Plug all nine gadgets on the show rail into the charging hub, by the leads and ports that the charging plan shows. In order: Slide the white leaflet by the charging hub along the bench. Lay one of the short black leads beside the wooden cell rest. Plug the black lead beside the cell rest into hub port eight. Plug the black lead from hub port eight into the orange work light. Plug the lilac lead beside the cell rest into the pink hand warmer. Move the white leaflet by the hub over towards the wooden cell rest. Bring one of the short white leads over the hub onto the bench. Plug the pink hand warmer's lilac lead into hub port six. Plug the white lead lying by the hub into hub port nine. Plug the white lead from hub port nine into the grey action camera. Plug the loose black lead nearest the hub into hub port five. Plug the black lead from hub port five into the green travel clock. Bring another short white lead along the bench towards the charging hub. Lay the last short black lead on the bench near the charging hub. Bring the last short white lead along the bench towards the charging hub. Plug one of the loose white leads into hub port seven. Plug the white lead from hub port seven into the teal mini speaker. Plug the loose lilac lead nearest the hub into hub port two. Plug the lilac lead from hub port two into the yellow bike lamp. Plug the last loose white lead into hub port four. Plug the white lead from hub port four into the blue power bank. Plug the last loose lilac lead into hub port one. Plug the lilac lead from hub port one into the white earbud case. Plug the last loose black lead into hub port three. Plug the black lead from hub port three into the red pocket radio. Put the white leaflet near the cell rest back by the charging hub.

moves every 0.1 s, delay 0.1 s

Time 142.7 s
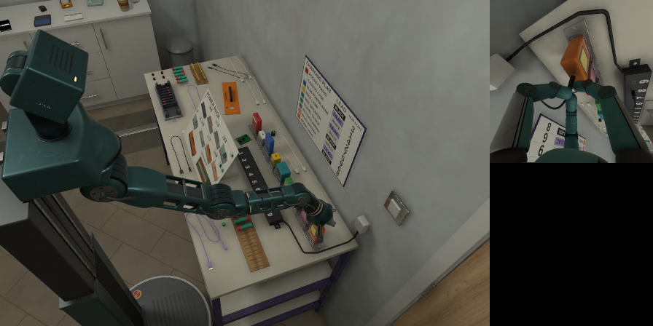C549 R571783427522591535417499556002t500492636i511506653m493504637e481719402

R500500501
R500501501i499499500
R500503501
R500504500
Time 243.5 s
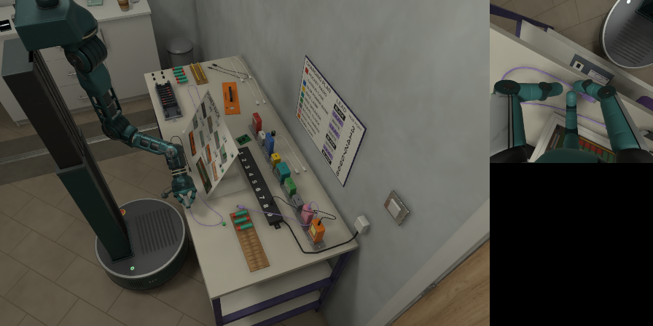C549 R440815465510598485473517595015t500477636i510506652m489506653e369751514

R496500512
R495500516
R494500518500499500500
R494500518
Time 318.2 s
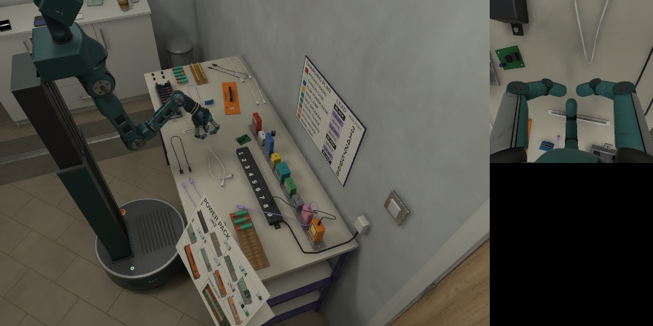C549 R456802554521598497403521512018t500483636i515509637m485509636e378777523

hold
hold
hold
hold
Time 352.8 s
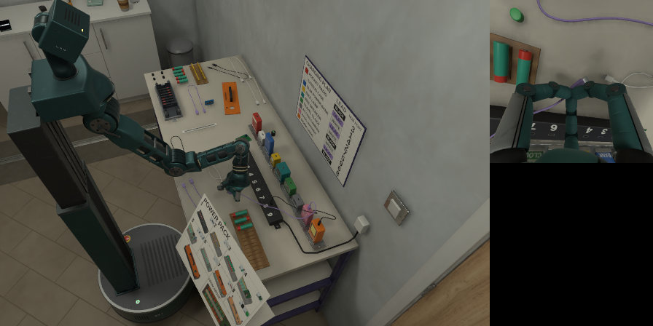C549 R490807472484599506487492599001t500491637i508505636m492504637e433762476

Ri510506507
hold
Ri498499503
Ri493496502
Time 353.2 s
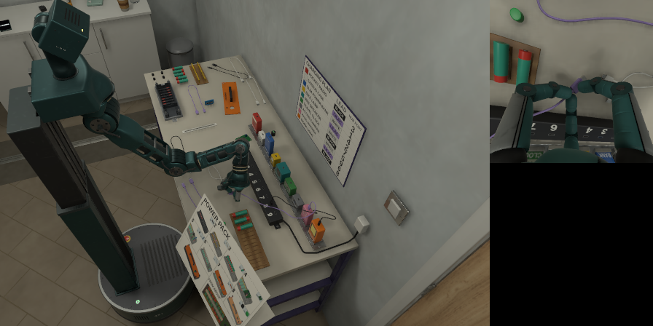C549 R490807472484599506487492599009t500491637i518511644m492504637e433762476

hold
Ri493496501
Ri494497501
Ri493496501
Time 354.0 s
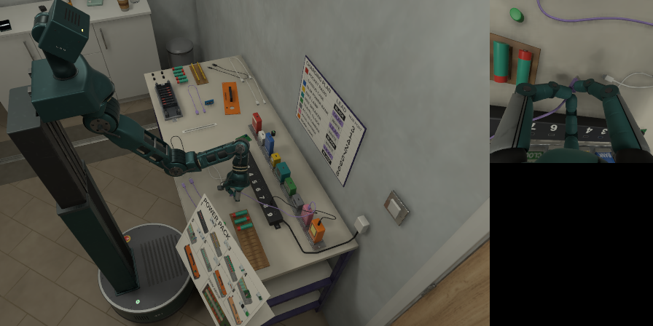C549 R490807472484599506487492599004t500491637i512507651m493504637e433762476

hold
Ri493496499
hold
hold
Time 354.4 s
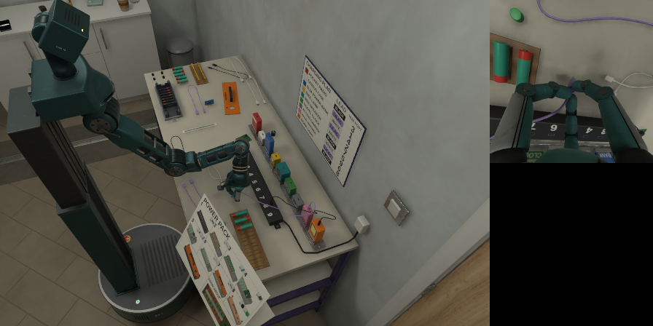C549 R490807472484599506487492599002t500491637i509505654m493504637e433762476

hold
hold
hold
hold
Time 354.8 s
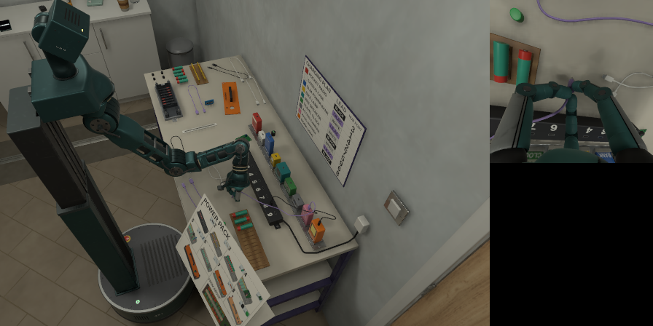C549 R490807472484599506487492599001t500491637i508505654m493504637e433762476

hold
hold
R504490501500497498500
R509479502500493496500
R513466505500489494500
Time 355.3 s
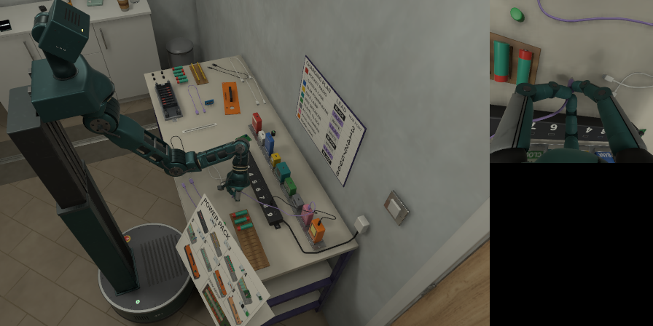C549 R490806472485599506485492599001t500491637i508505654m493504637e433762476

R516457507499486492500
R518453510499485491500
R520453512499486491500
R522456513500487491500
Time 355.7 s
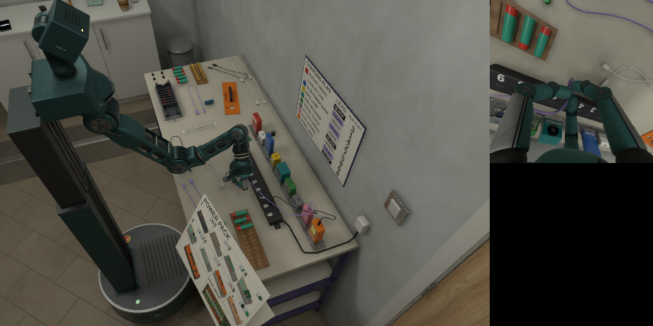C549 R497789474495600503467495594001t500491637i508505654m492504637e436760478

R526459515501486491500
R532466518501485490500
R536477519501484489500
R535502516501483490500
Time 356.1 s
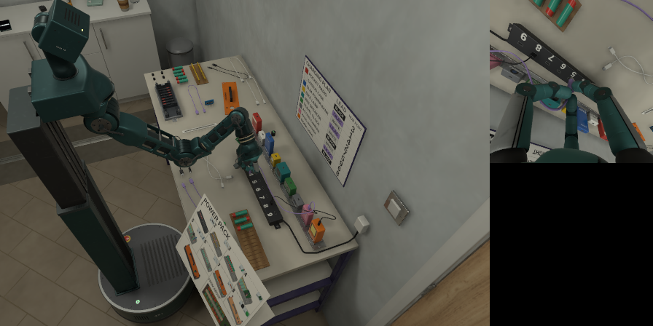C549 R509772481508600504448501586002t500491637i508505654m492504637e442753482

R530526510501483492500
R519543502501486495500
R509549496501489497500
R501546493501492498500
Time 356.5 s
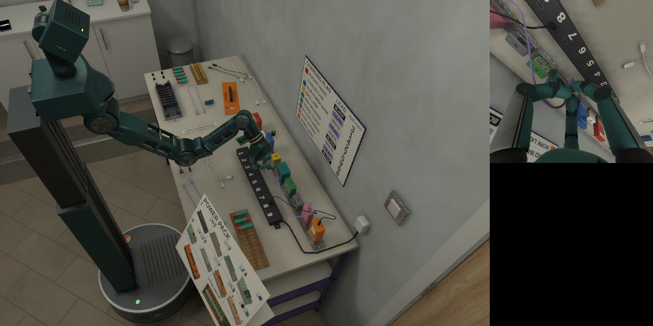C549 R521779485517598508430506571002t500491637i508505654m492504637e442754481

R497538492501494498500
R496529493500496498500
R497520496500497499500
R498512498
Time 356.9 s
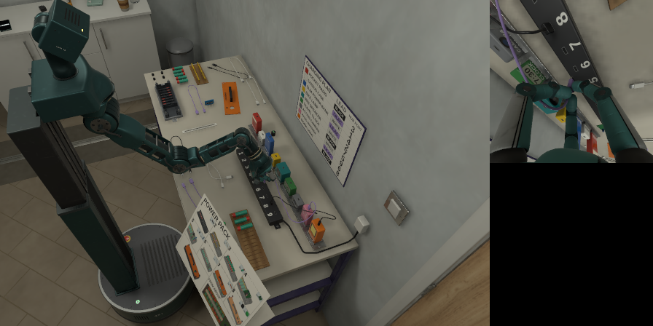C549 R521795482518598510424508564002t500491637i508505654m492504637e435760478

R499506498
hold
hold
hold
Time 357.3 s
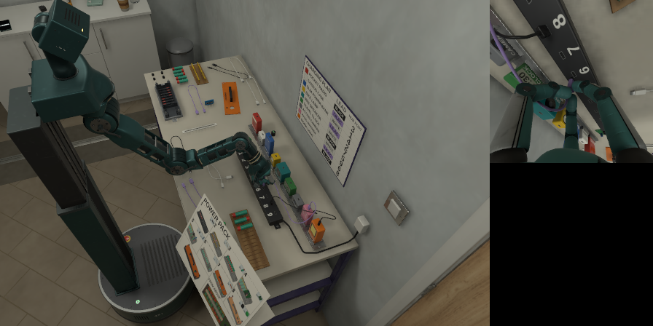C549 R521798482518598510423508563002t500491637i508505654m492504637e434761477

hold
R501502500501499500500
R501505500
R501506499501499501500
R500506499
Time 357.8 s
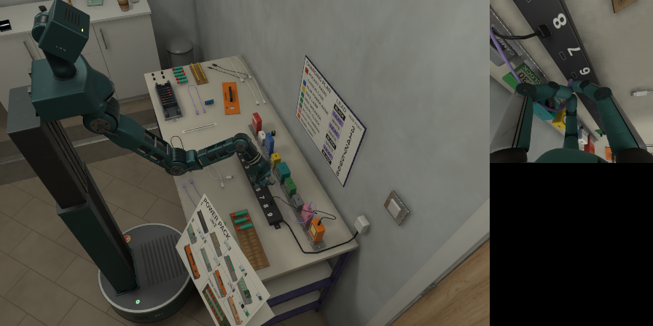C549 R521800482518598511422507563002t500491637i508505654m492504638e434761477

R501505499
R500505500
R500504500
R499505500
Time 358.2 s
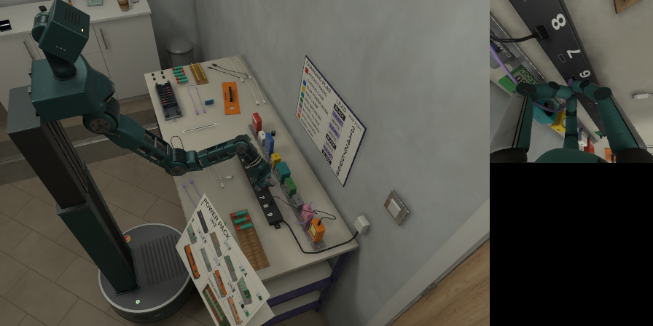C549 R521802482517598512422506562002t500491637i508505654m492504638e434761476

R500506500
R500509500
R500511501
R500513501i505503499
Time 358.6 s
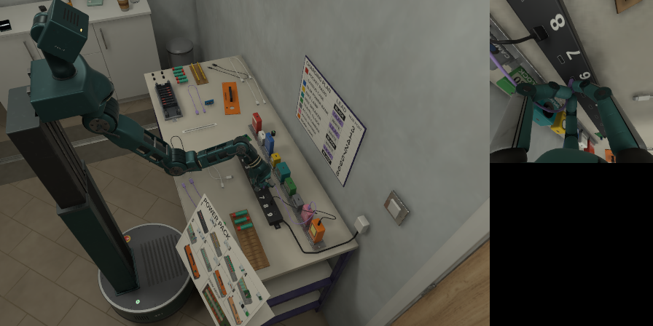C549 R521803481518598512422507562002t500491637i509505654m492505637e434761476

R500515501i508504500
R499516500i508504500
Ri504502498
Ri498499499
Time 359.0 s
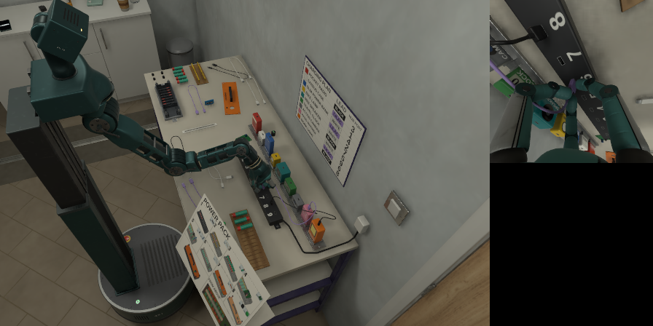C549 R522805482519597512422507562007t500491635i516509654m492505636e433762476

Ri495497499m516491487
R498511500
R498510500
R498506500
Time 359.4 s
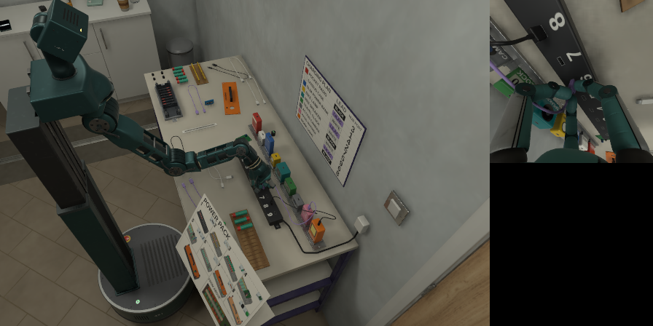C549 R522805482519597512422508562004t500491635i512507653m492505636e433762476

R498503500
R498500500
R499498501
R499497501
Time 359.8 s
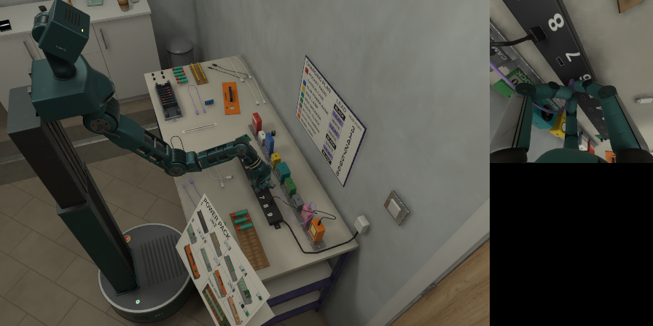C549 R521805481518598512422507562004t500492636i511506652m492505637e433762476

hold
R500497500
hold
hold
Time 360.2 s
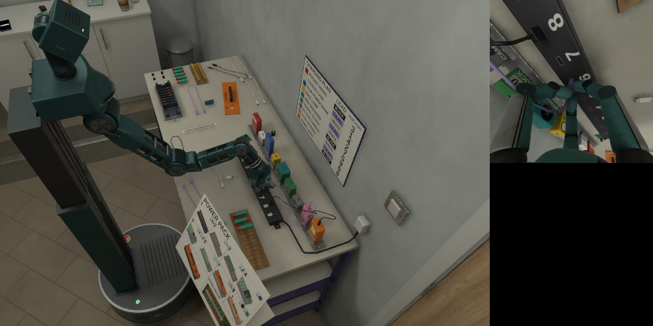C549 R521804482517598512422506562003t500492636i511506652m492504637e433762476

hold
R499499500t500496500i500500485m497501499
R499500500t500490500i504502484m492505499
Rt500488500i505503487m490506499
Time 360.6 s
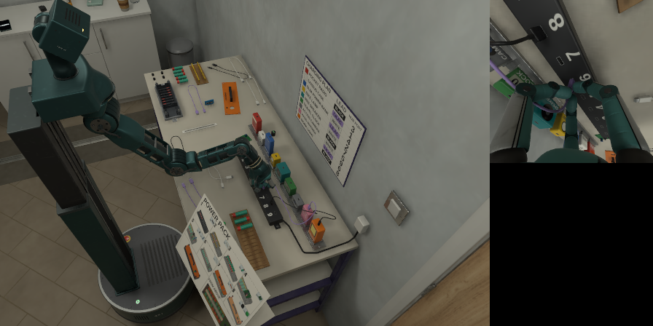C549 R521804481517598512422506562003t500490636i509505645m491505637e433762476

Rt500491500m492505499
R500499500t500498500m498501500
R499497500t500502500
R499493499m502499501
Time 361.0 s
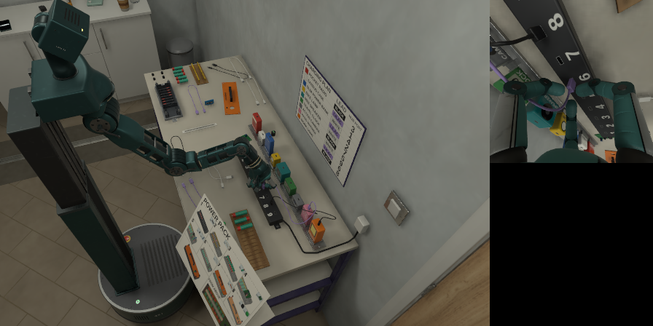C549 R521804482517598512422506562021t500480636i515508637m483510636e433762476

R497489498
R496480497
R495473496
R495468496
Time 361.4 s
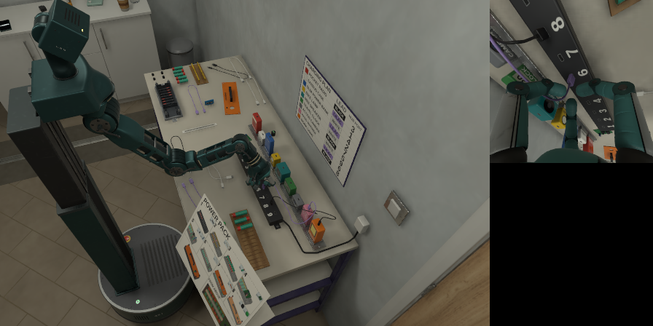C549 R520797481518598512422506562018t500482636i515509637m485509637e433762476

R495469497
R496480498
R498492499
hold
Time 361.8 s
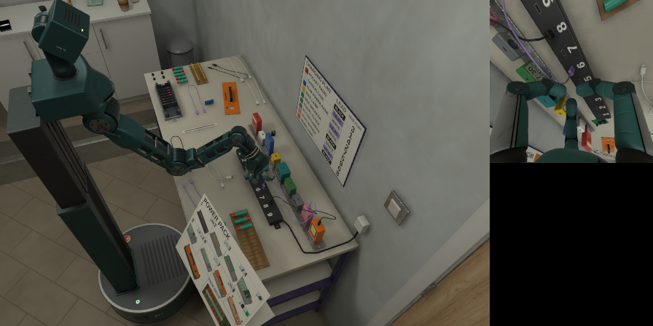C549 R518787479518598512422506562018t500482636i515509637m485509637e435761476

hold
R499503501504506500500
R497505501508513499500t500502499i497498498m503498498
R494508502513521497500t500501500i499500500m501499500
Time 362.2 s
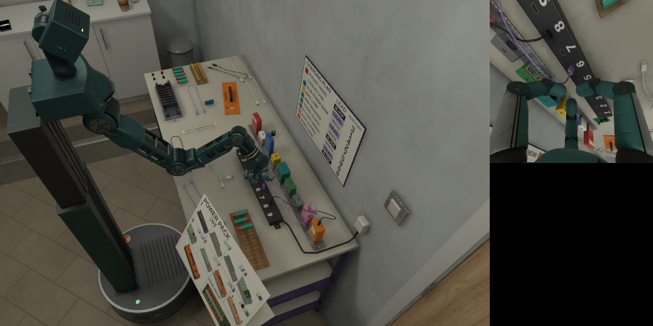C549 R518788480518597514426504567018t500482636i515509637m485509637e435760476

R492510503517527496500t500502499i497498498m503498498
R491512503519530497500t500500501i501500501m499500501
R492511503519530497500
R492512503519531497500
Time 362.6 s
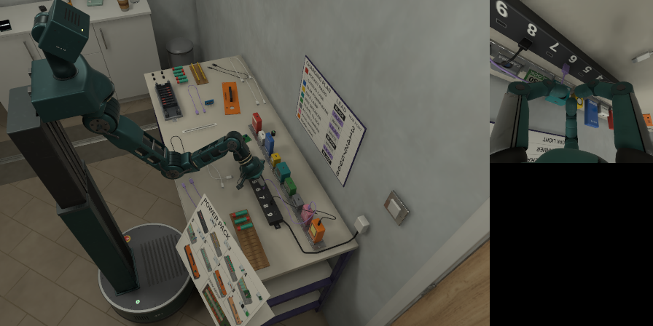C549 R515792481531591528456488589014t500484636i513508636m487508636e430764474

R492512503518531497500
R492512503518531497500
R492511504518530497500
R492511504518531497500
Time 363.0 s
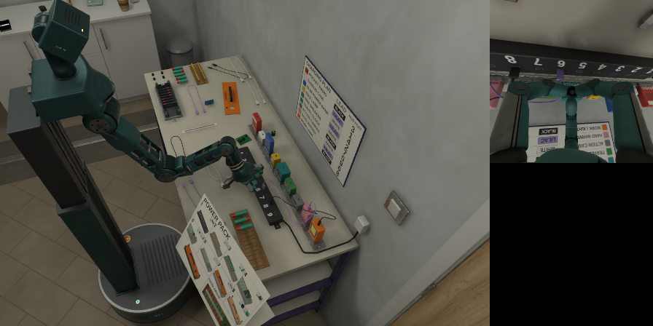C549 R512796483550581532496465593016t500484637i514508637m486508637e423768473

R492510504518531497500
R491510503517531498500
R491510503517532498500
R491509503517532498500
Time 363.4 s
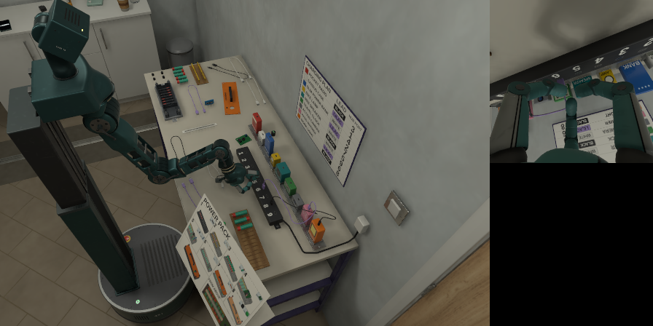C549 R509800484566571525533442575016t500484637i514508637m486508637e416771473

R490508502517532498500
R490507502517532498500
R490507502516532498500
R489506502516532499500
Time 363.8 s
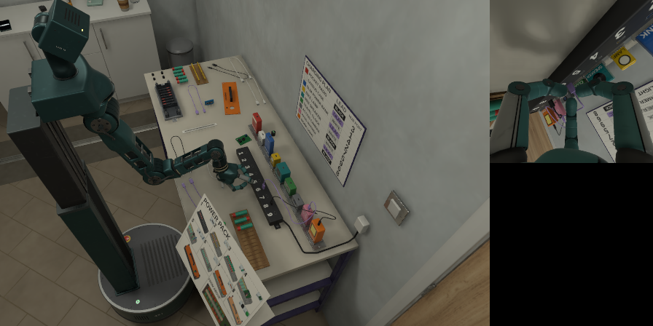C549 R505804485576564508558427537016t500484637i514508637m486508637e410774474

R488506502517532499500
R488505502517532499500
R488504502516532500500
R488502503516532500500
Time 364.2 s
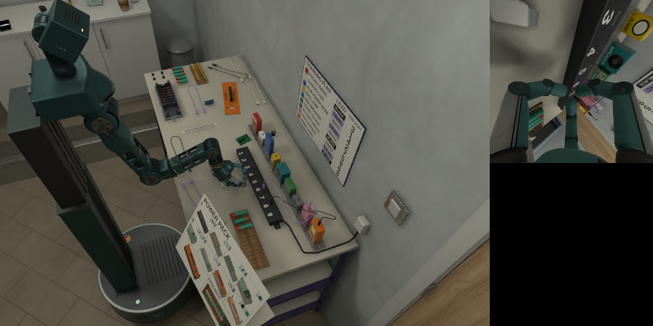C549 R500806485576564487563423490016t500484637i514508637m486508637e406775475

R487502503516532500500
R486502503516532500500
R486502503516532501500
R486501504516532501500
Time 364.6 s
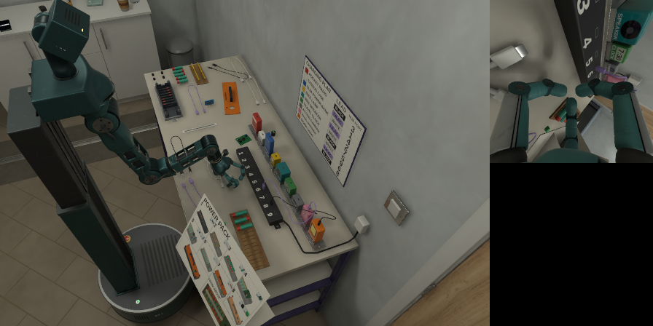C549 R494807486566569469548430447016t500484637i514508637m486508637e405775475

R487500504516532501500
R486500504517532502500
R486500505517532502500
R486500505516533502500
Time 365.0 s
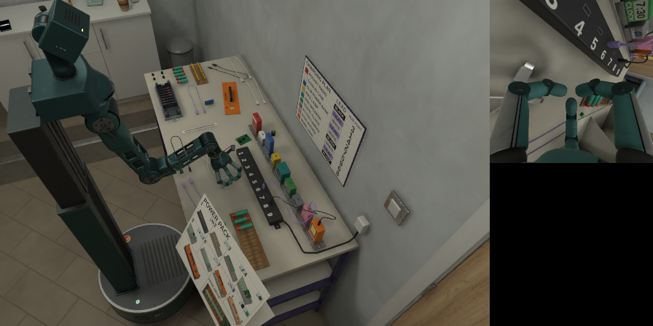C549 R488807488547579460517448417016t500484637i514508637m486508637e405775476

R486500506516533502500
R487500506517532502500
R487500506517531502500
R487499506517531503500
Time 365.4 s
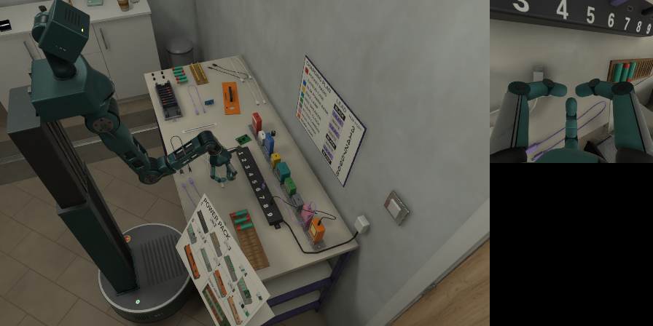C549 R482808490526589463476469408016t500484637i514508637m486508637e404775476

R487499506516531503500
R490500505514528503500
R492500504512523503500
R494500503509516502500
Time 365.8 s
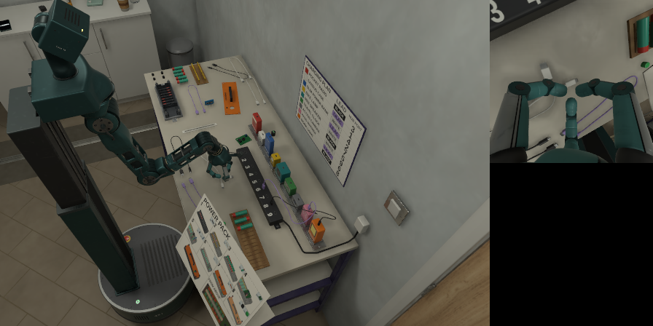C549 R477808493509597476441486421016t500484637i514508637m486508637e403776475

R496500503506511501500
R498500501503507500500
R499500500502503500500
R499500500501501500500
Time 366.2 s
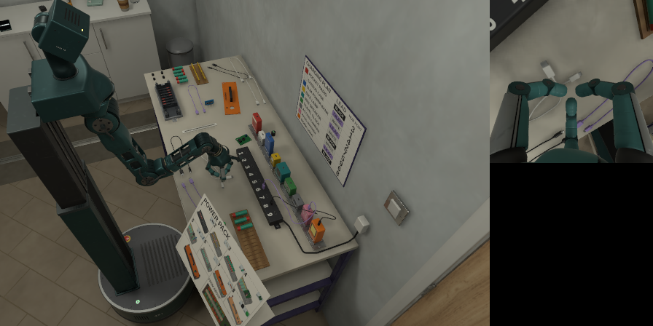C549 R475807494505598483429491430016t500484637i514508637m486508637e402776474

hold
hold
hold
R502504500500505500500
R503509501500510500500
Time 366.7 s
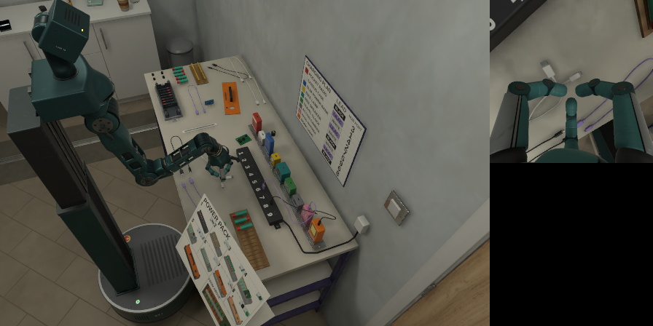C549 R475808494505599483429492430016t500484637i514508637m486508637e402776474

R503511501500513500500
R503511501500513500500
R503511501500513500500
R503511501500512500500
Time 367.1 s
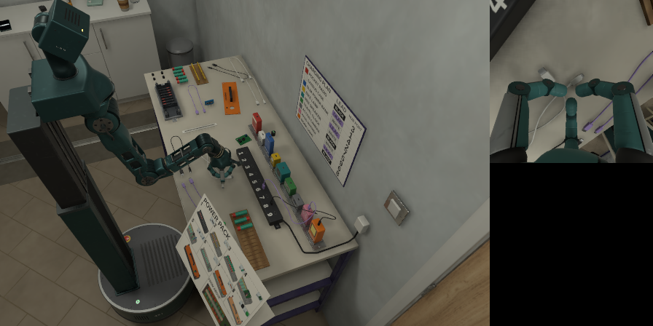C549 R476812494502599483419491443016t500484637i514508637m486508637e402776475

R502513501500508500500
R500515500
R499514500
R500510500
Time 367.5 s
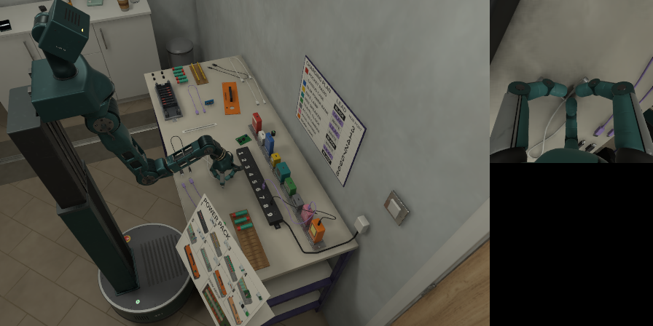C549 R477817495499599483412491453016t500484637i514508637m486508637e402776475

R500509500
R499512500
R498512499
hold
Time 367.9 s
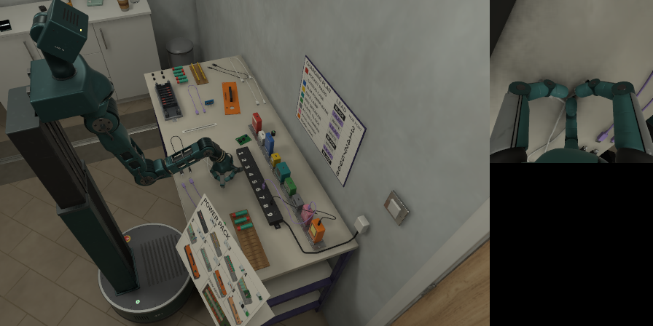C549 R477819495501599484412493453014t500486635i514508636m486508636e401776475

Rt500497502
R498511499t500497503
Rt500496503
Rt500498503m501500500
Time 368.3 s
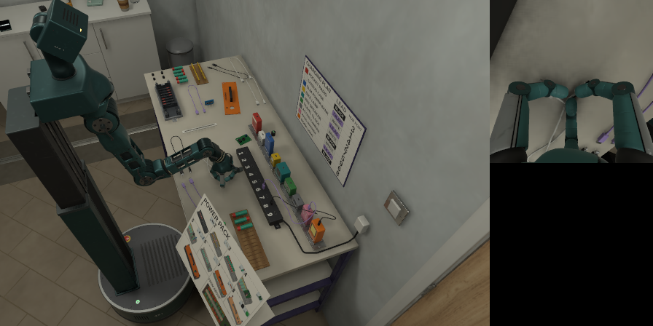C549 R477819495502599484412494453014t500486635i513508635m486508636e400776475

Rt500503502i497498501m504498500
hold
R498512499t500504501m504498500
Rt500503501i497498501m499500500
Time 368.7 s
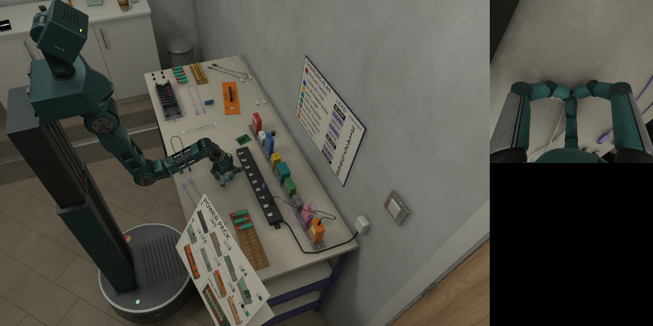C549 R478819495502599484412495453008t500488635i510506635m488507636e400776475

Rt500503502
R496511498t500503502i498499502
Rt500503501i498499502
Rt500504501i498499502
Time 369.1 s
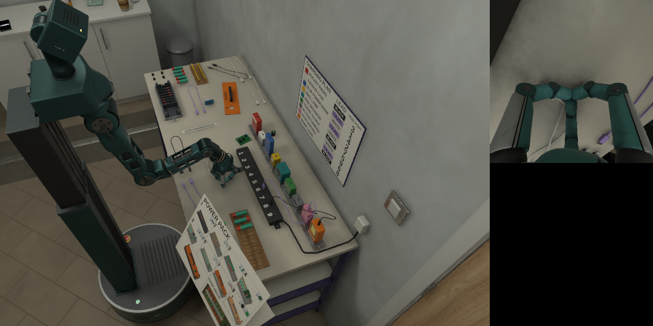C549 R478819495502599484412495453004t500492635i507504634m488507636e400776475

Rt500504501i498499502
Rt500504501
Rt500504501i497498502
Rt500505500
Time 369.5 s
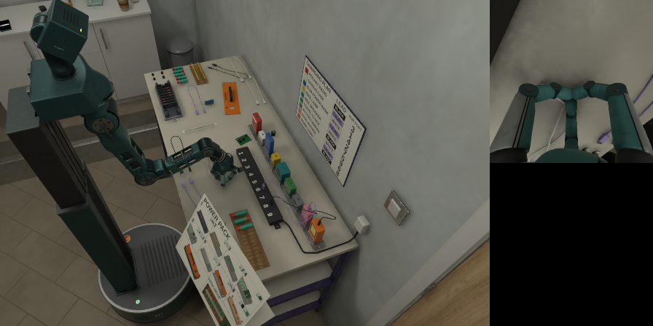C549 R478819495502599484412494453003t500494637i508504635m487507636e401776475

hold
Rt500501499i500500501
R496507498t500506495i493496496m506496496
R496501498t500512490i486492489m514492490
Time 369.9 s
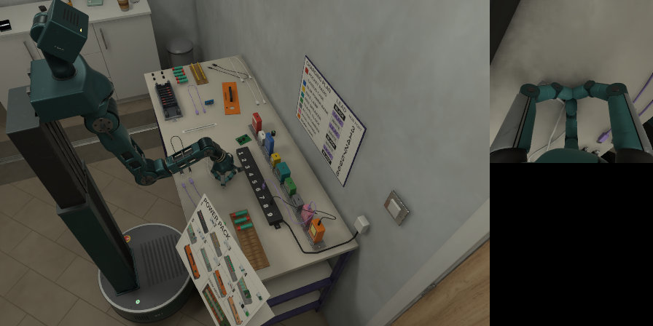C549 R478819495501599483412493453002t500495637i508505635m488507636e401776475

R497493499t500517486i480488482m519489483
R498486500m516490485
R499479500i480489481
R499476500m517490484
